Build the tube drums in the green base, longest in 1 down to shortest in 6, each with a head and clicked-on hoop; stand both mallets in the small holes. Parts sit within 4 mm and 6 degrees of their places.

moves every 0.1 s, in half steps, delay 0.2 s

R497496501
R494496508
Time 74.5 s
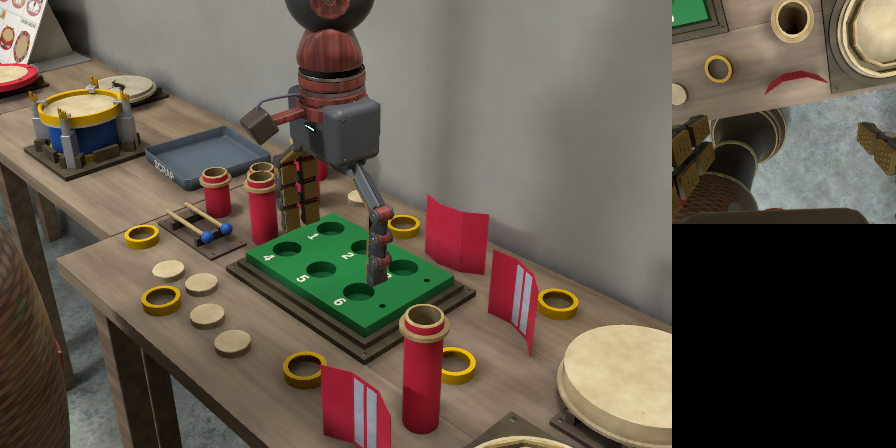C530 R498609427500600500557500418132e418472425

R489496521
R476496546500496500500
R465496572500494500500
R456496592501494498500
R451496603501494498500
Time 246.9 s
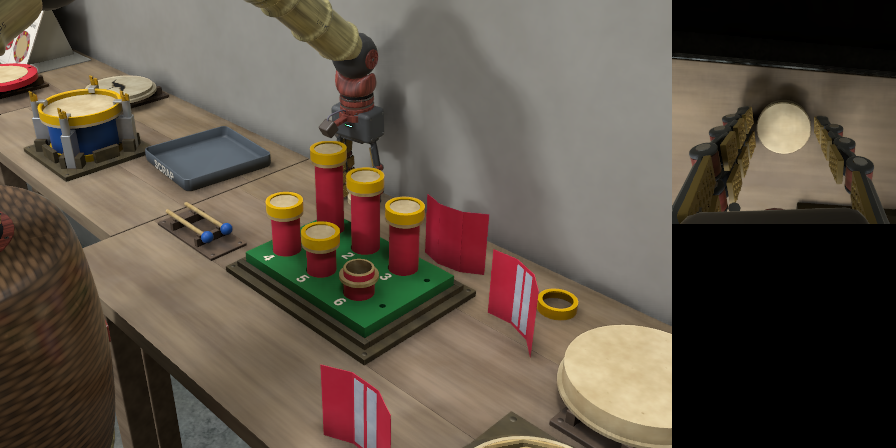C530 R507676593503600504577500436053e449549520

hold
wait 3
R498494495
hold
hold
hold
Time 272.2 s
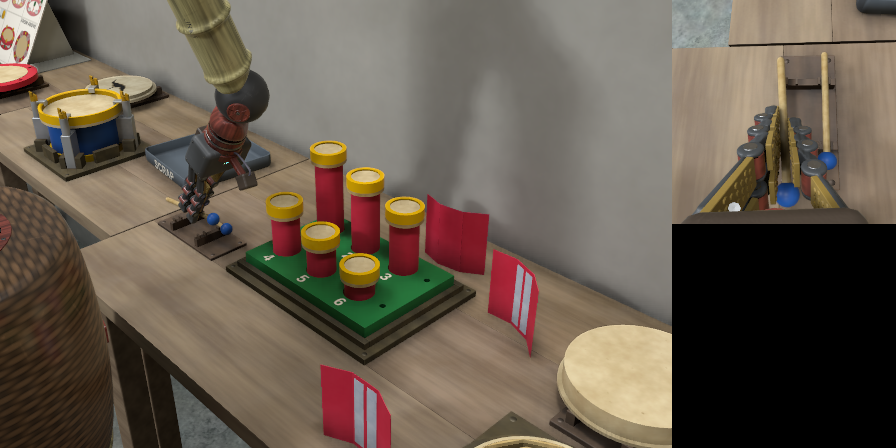C530 R436659550458587526566510574007e430508490

R551466437462480488500
R551470437463482484500
R555472439464482482500
R555474439466482479500
R555474443466482477500
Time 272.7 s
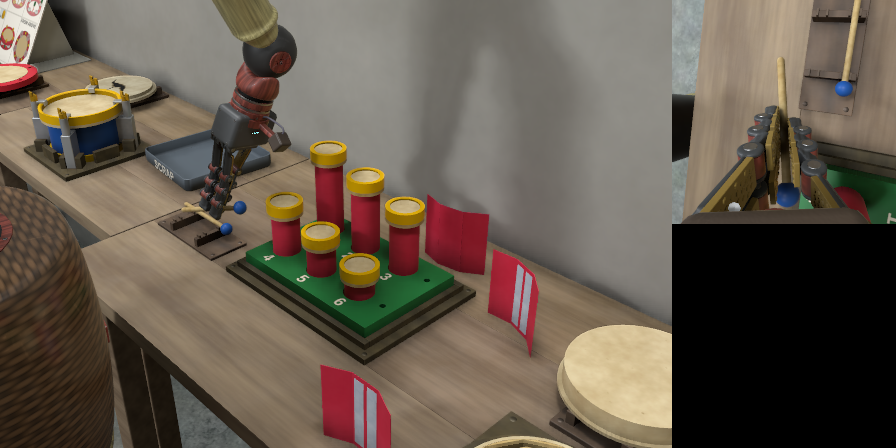C530 R449651535465593492556528578007e431502492

R555476443468484473500
R558474447471484470500
R558476447474484469500
R557474449477482468500
R559476449479482467500
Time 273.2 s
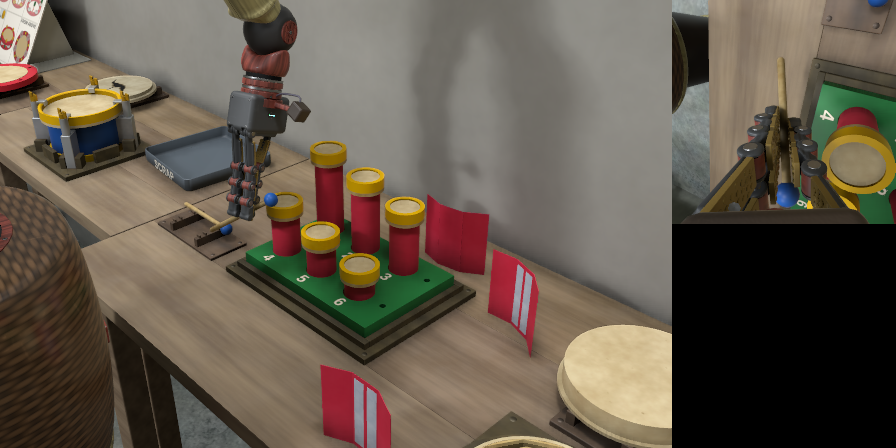C530 R463645521488593465553536577007e429499493

R562474453483482464500
R562476453485482463500
R559476454488482462500
R561474455491482461500
R562474457495480461500
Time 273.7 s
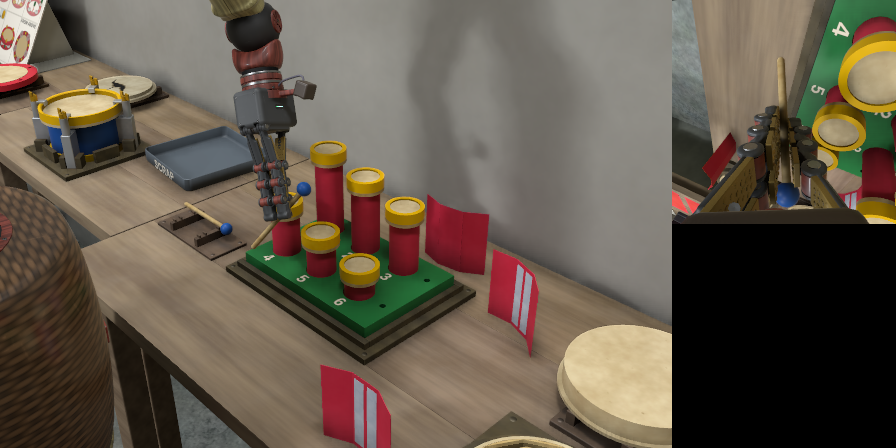C530 R478640509519586452551533579007e424497491

R564476458497478462500
R563476460499478462500
R563478460503476464500
R564482462506476466500
R564490462508474466500
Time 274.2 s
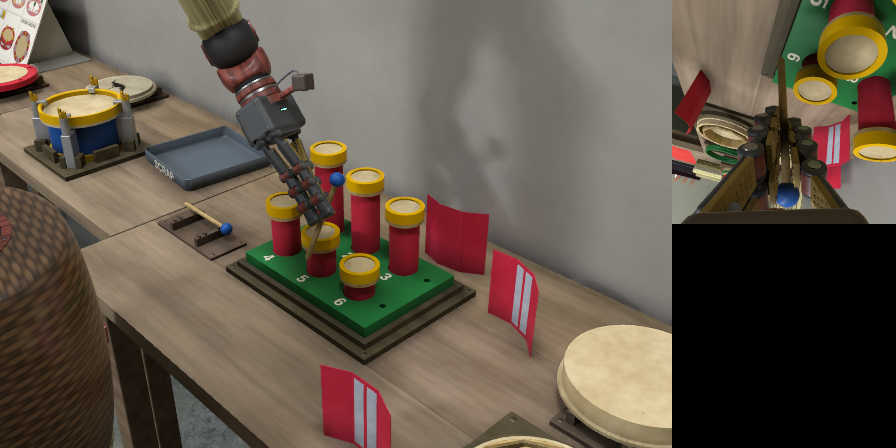C530 R494634500553573456546519587007e421496484

R565508465510474467500
R559530469512474472500
R540558478511482481500
R518572488505490489500
R503564497
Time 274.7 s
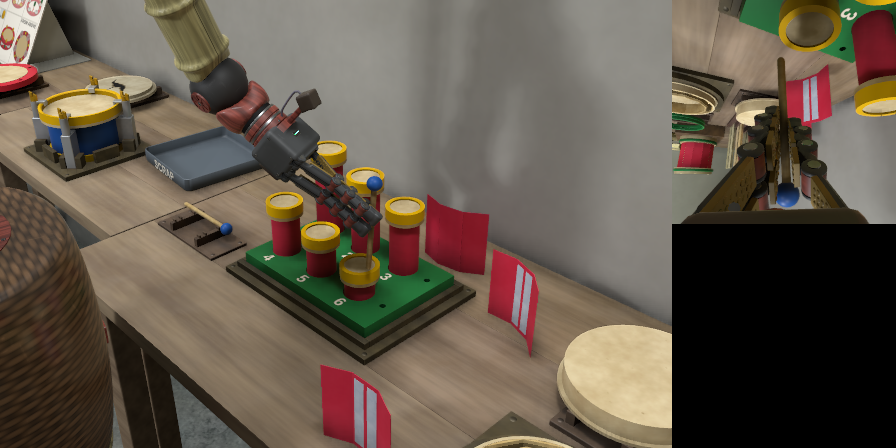C530 R509636492575560473531504595007e421502475

R498542499
R498518499502498501500
hold
hold
hold
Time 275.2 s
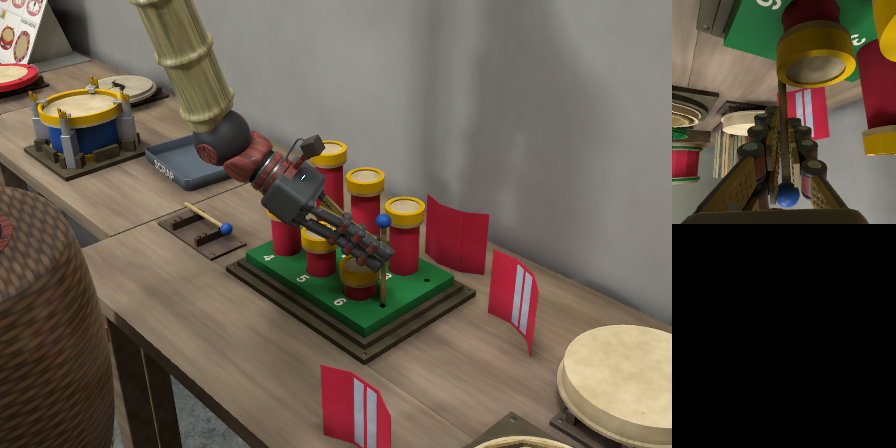C530 R511649491579557478527501596007e425514477

R501502498
R501506498
R499510497
R499510497
R498510495
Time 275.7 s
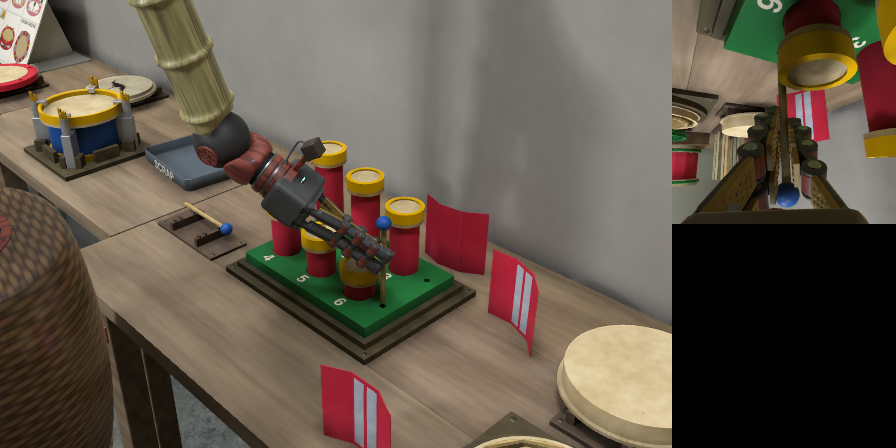C530 R512650491579557478527500596007e426515477

R498508495
R499510497
R501510498
R500510500
R499508497
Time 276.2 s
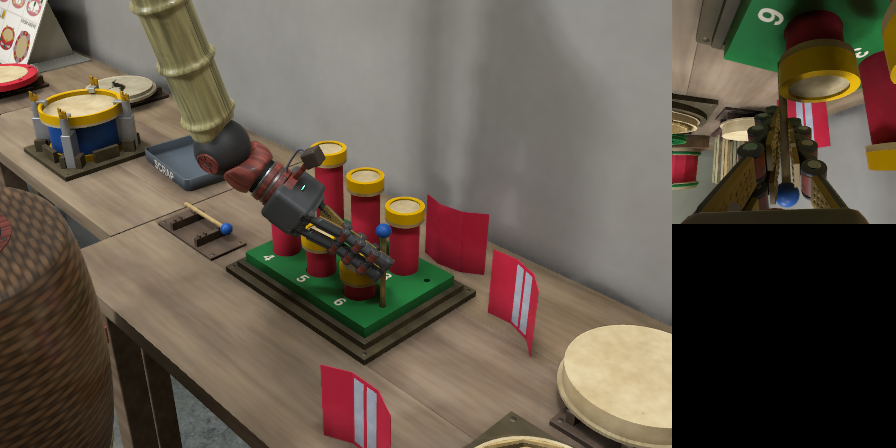C530 R512653491579557478527500596007e427517478

R499508497
R499506497
hold
hold
hold
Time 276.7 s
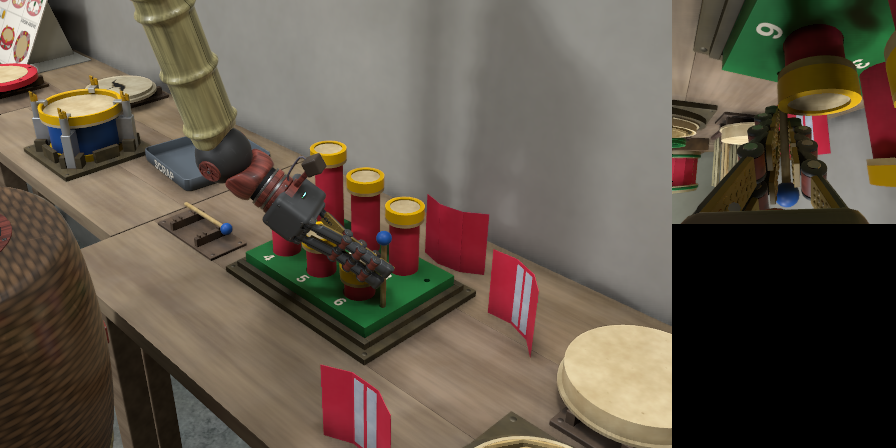C530 R512656491579557478527500596007e428519479

R499496497500500500510
R501496498500500500508
hold
hold
hold
hold
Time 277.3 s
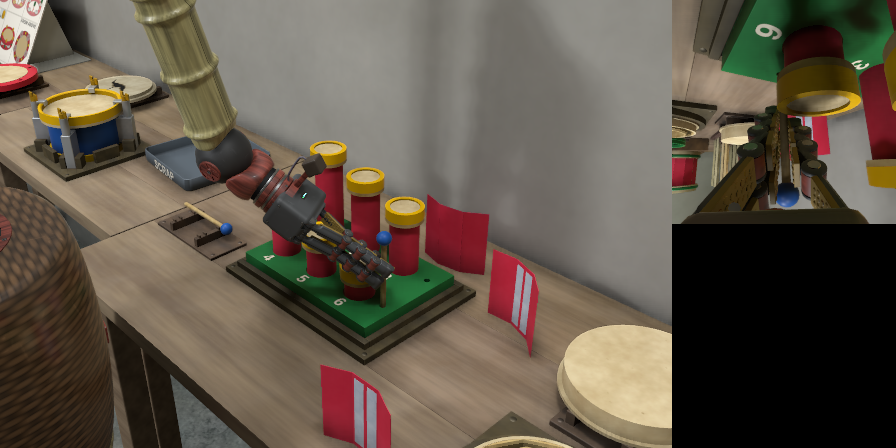C530 R512656491579557478527501596007e428519479

hold
hold
hold
hold
hold
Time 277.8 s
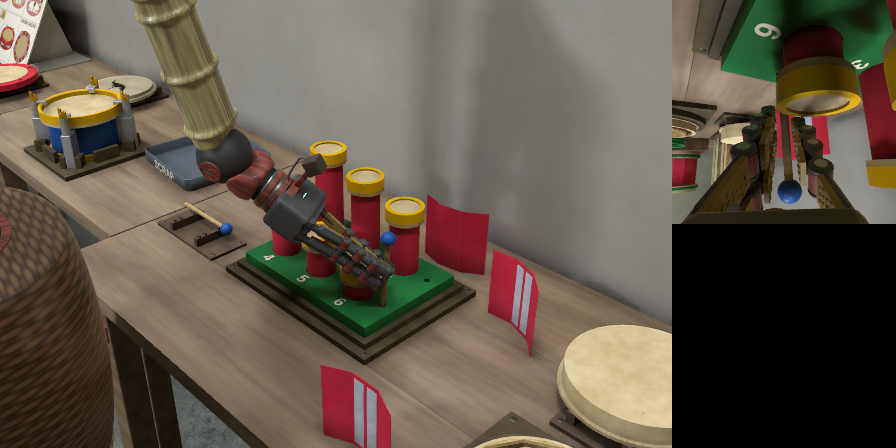C530 R512656491579557478527501596015e428519479

hold
hold
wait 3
R502496494499496502500
R507496494498492504500
R509494493498490504500e503494484
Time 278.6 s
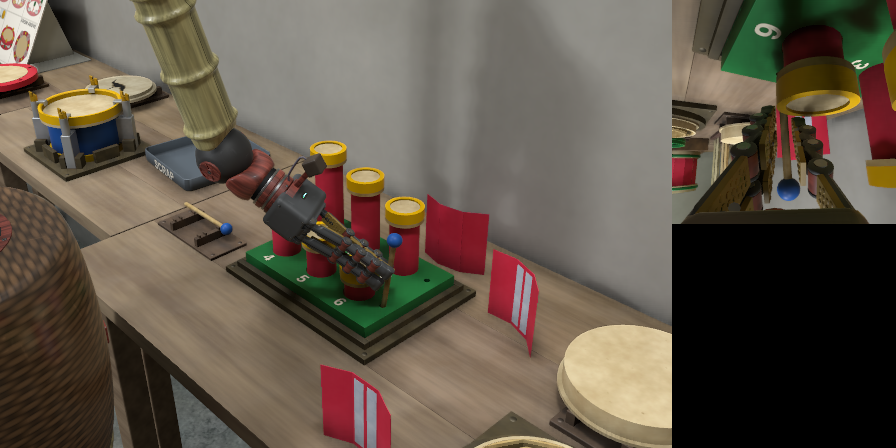C530 R512656491579557478526501597015e428519479

R507494494498490504485e503494484
R504494495e502496490
R503492497e503498497
Re504502502
hold
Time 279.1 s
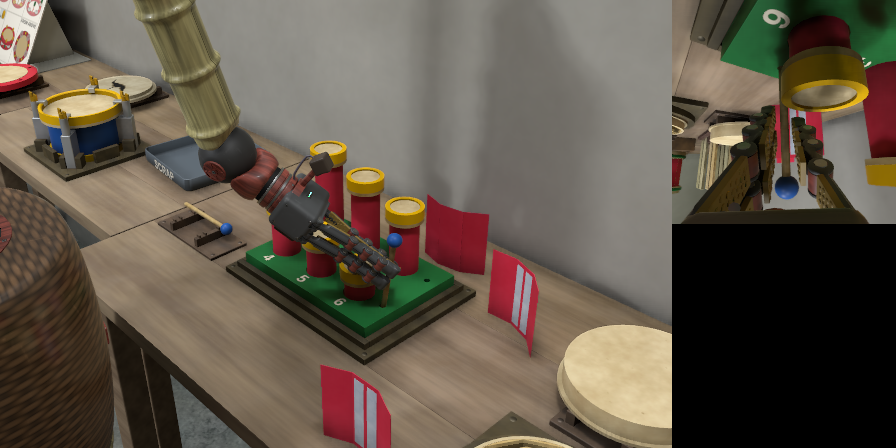C530 R514655491579559483520503598015e428518476

hold
hold
hold
hold
R494498498501500494500
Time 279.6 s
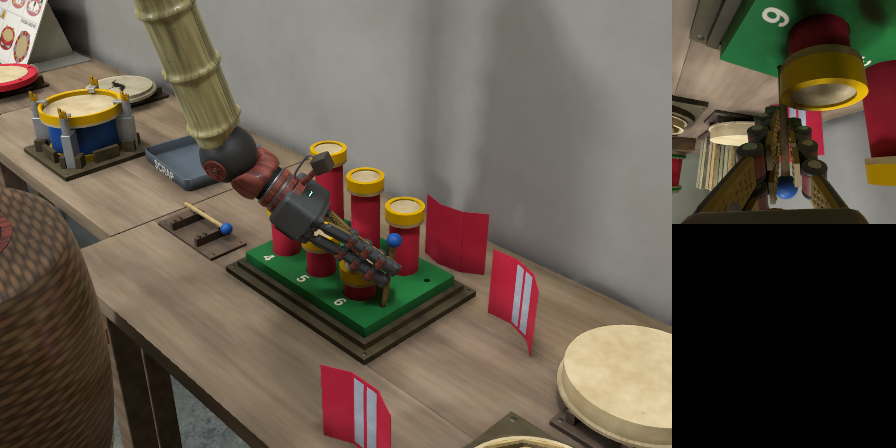C530 R514655491579559483520503598008e428518476

R490498498499500487500
R487498501499500482500e500530524
R488496502500500480500e506526527
R493496501e506518520
Re504510506
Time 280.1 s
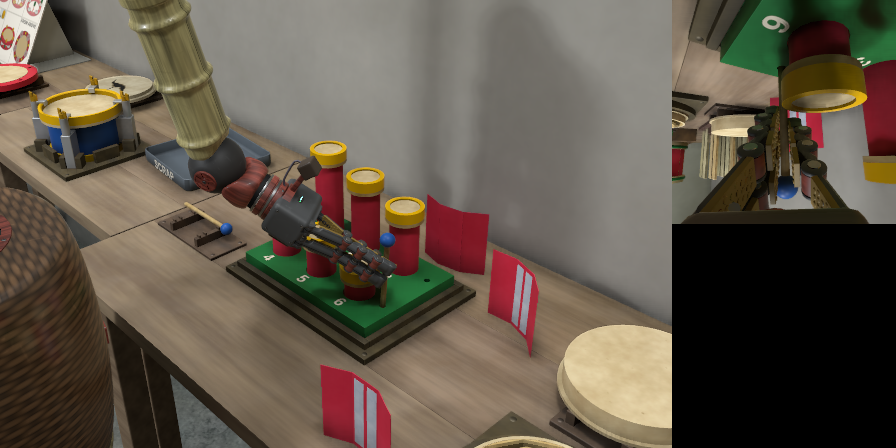C530 R512655491585550482520501598007e427521479

hold
hold
hold
R499496497501500498510
R499496497501500498508
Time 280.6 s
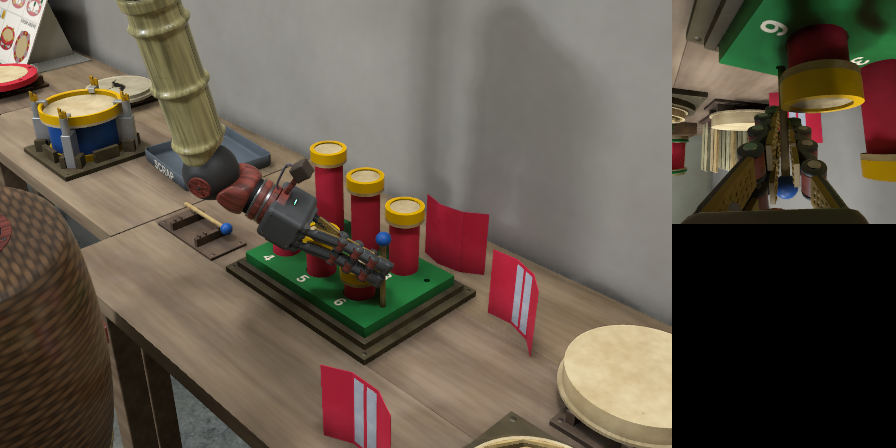C530 R511655491586548482520500598007e427522480

hold
hold
hold
hold
R499498497
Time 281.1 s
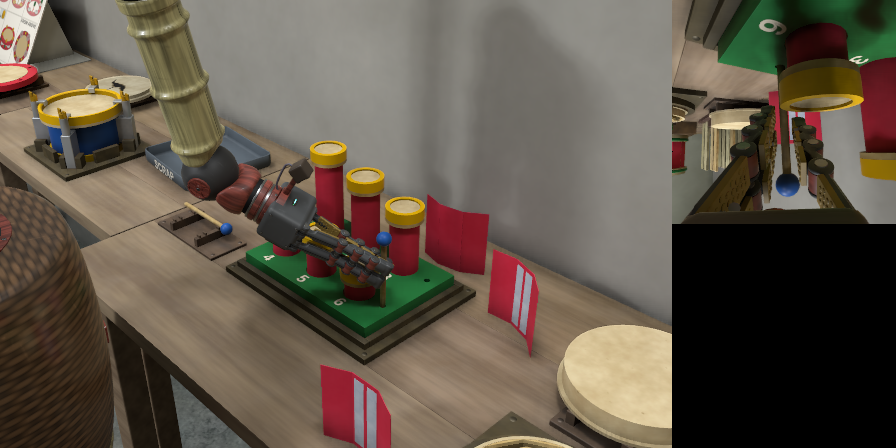C530 R511655491586548482520500598016e427522480

hold
hold
hold
hold
hold
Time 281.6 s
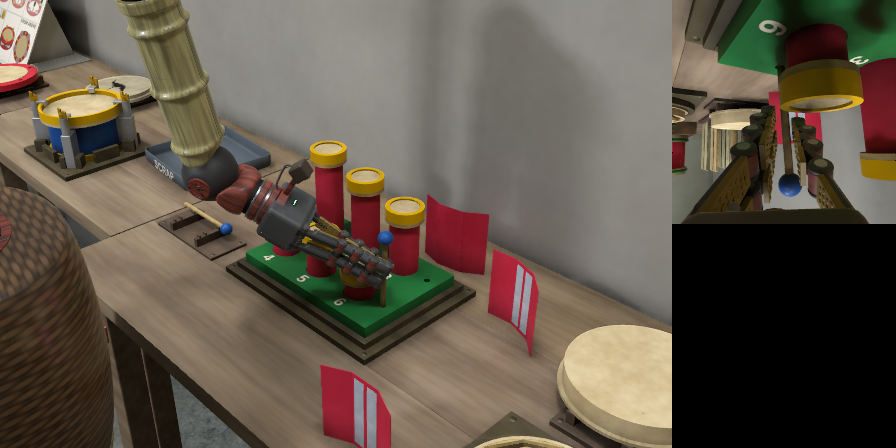C530 R511655491586548482520500598015e427522480

hold
hold
hold
R501498498497500503500
R503498499495500507500
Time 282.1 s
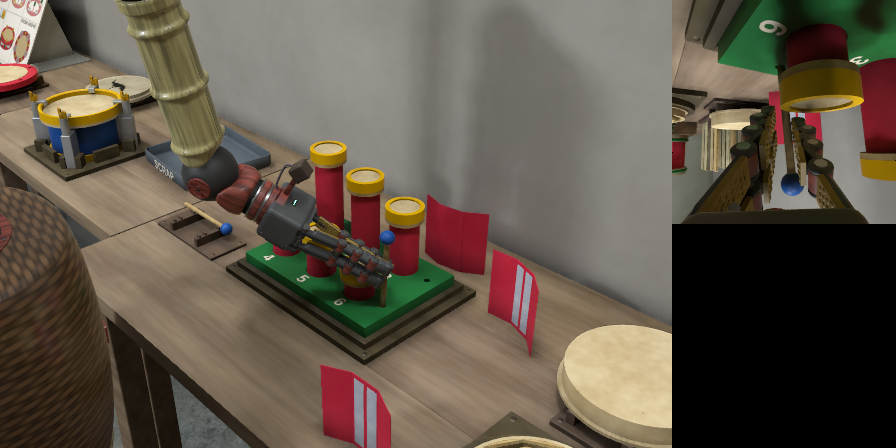C530 R511655491586548482520500598015e427522480

R504498502492500508500
R503498499492500508485
R501498498
hold
hold
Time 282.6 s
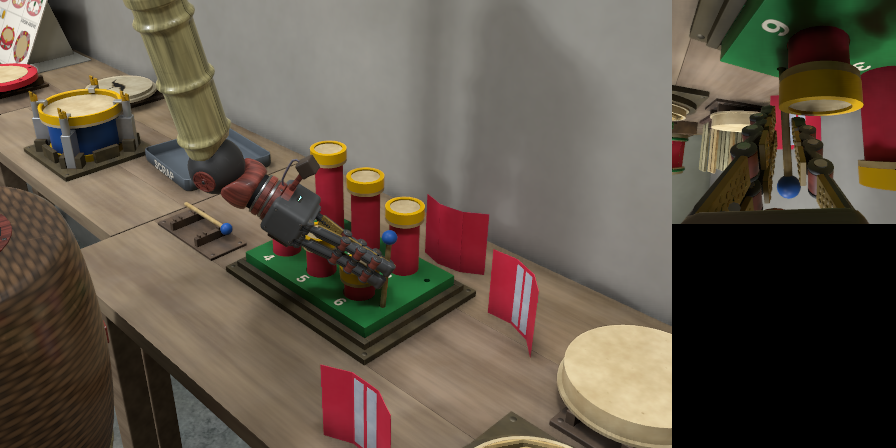C530 R512655492584551480520506598016e428521481

hold
hold
R501498498
hold
hold
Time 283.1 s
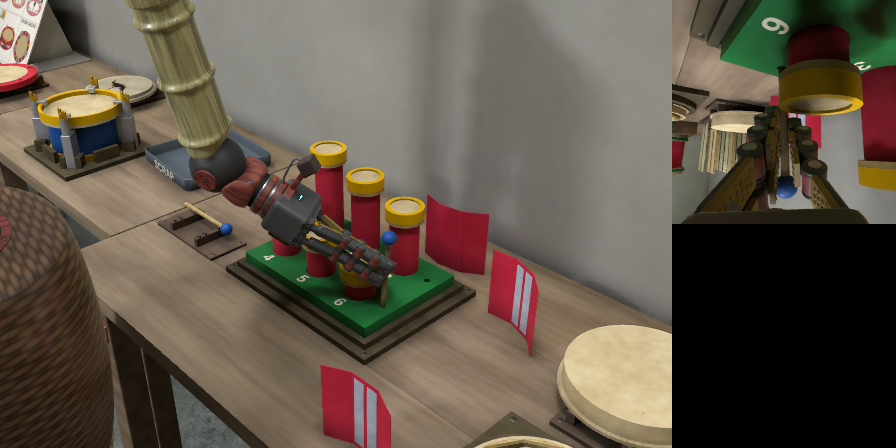C530 R512655492583551480520506598008e428521481

hold
R497498497504500495500
R495496496506500492500
R493496495507500490500
R493496495507500490500
hold
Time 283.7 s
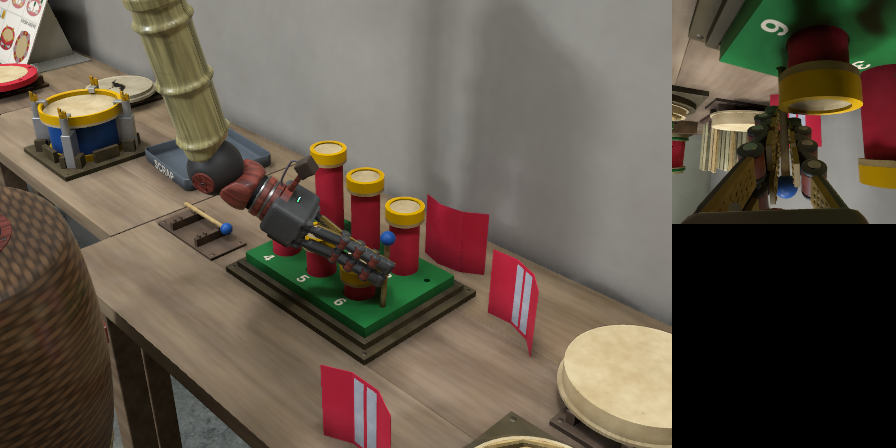C530 R512655491585549481520503598007e428523481

hold
hold
R499498497502500501510
R499498497500500500508
hold
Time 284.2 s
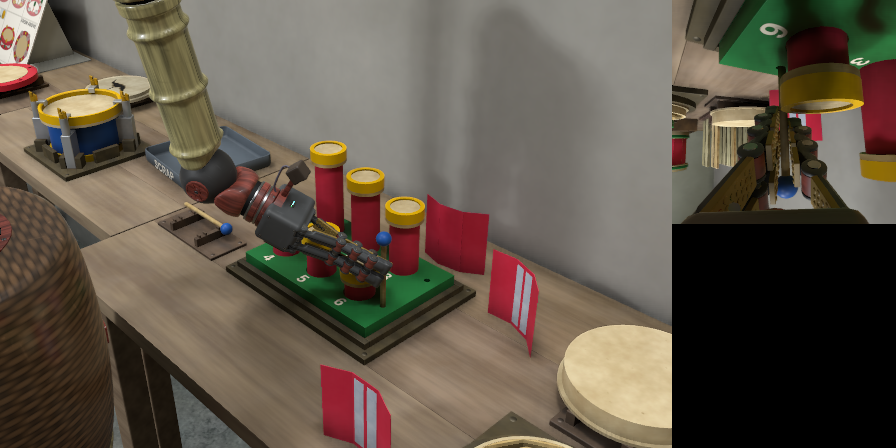C530 R511655491587546482520500598007e427524480

hold
hold
R499496497
hold
hold
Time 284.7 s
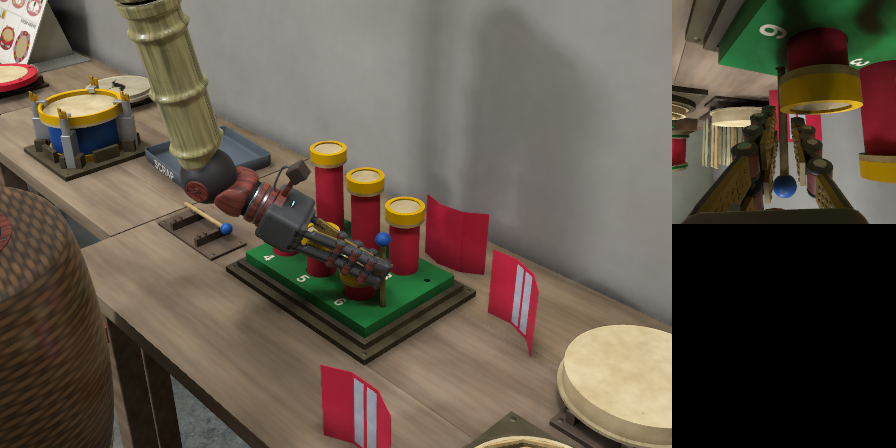C530 R511655491587546481520501598016e427524481

hold
hold
hold
hold
hold
